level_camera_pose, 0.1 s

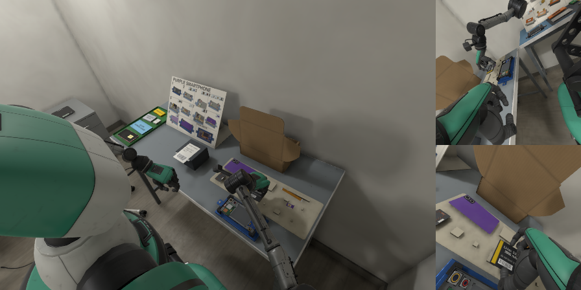R 45 699 468, 0 100 0, 66 0 76, 32, tips 15 15 110, 16 79 112, 7 45 63, -10 42 57, -22 41 51. L -289 688 496, 13 99 -4, -95 14 27, 8, tips 17 -31 106, 18 -63 107, 6 -44 74, -10 -40 66, -21 -39 60. Base. Camera 760, -9 67 73, 99 14 0
R511675367500600500566500576032t500500500i500500500m500500500r500500500l500500500 L428672374513599496405514527008t500500500i500500500m500500500r500500500l500500500 B500500500

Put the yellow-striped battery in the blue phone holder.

R503675358499600499566501576017t500505499i501495499 L428672374513599496405513527008t500500501l501500500
